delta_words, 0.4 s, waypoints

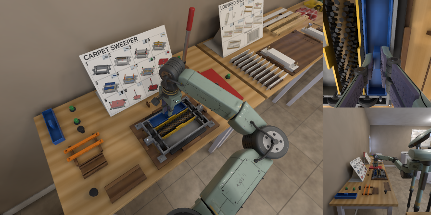R 45 632 422, 0 100 0, -58 0 81, 11. Base. Camera 694, 2 82 57, 100 -2 0

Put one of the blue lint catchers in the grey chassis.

R down 3 close 3 B500500500
